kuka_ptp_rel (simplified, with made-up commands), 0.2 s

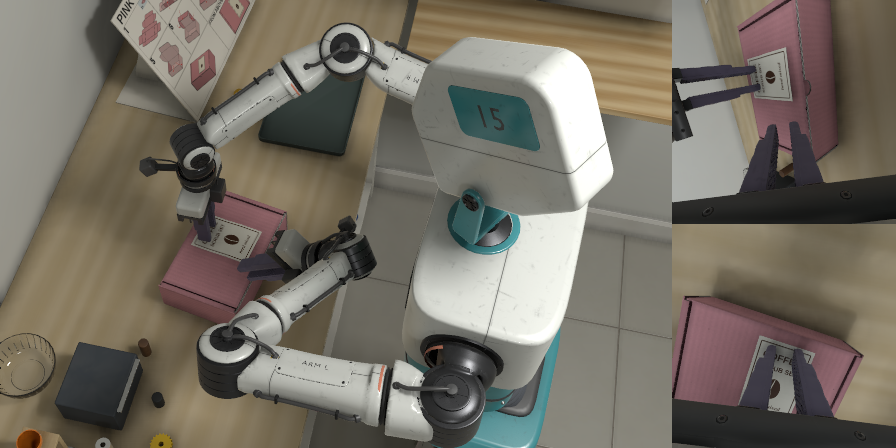R joints 100 10 -124 64 115 -67 39, 564 -93 908, 0 0 -100, 11 -99 0, 22. L joints 87 7 -111 120 32 -95 27, 445 -16 945, 75 -4 -66, -66 4 -75, 16. Torso joints 407. Base. Camera 83 718 2399, 14 -51 -85, -95 -30 2

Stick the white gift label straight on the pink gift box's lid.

R: PTP_REL {A1 0.06, A2 0.01, A3 0.02, A4 0.02, A5 0.03, A6 -0.06, A7 -0.01}
R: GRIP(22.5)
L: PTP_REL {A1 4.10, A2 9.66, A3 1.28, A4 4.47, A5 5.76, A6 6.13, A7 -4.63}
L: GRIP(56.2)
